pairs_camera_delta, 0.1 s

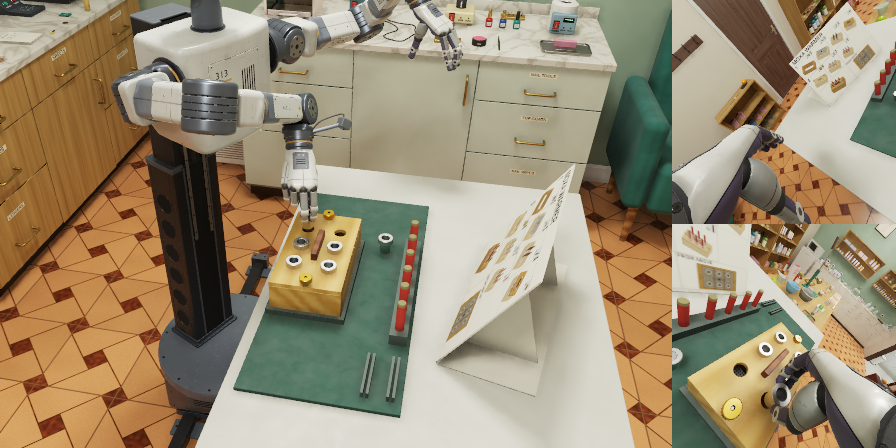R -62 -29 1436, -1 82 58, 8 58 -81, 28, tips 14 26 124, 24 68 125, 6 69 125, -10 43 56, -22 41 51. L 244 -419 1655, -2 81 58, -78 -37 50, 96, tips 15 12 123, 21 -106 124, 4 -106 125, -13 -107 122, -28 -104 102. Base. Camera 1810, 2 -81 -58

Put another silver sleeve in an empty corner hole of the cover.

R: position x=+1 y=+10 z=+9 rotation rx=+0.3 ry=+0.2 rz=-0.3 grip=-15 thumb thumb_x=+1 thumb_y=+10 thumb_z=-2 index index_x=-1 index_y=-6 index_z=-1 middle middle_x=+0 middle_y=-4 middle_z=-1 ring ring_x=+0 ring_y=+0 ring_z=+0 little little_x=+1 little_y=-1 little_z=+1 | L: position x=+0 y=+0 z=+0 | base forward=+0 left=+0 turn_left=+0.0
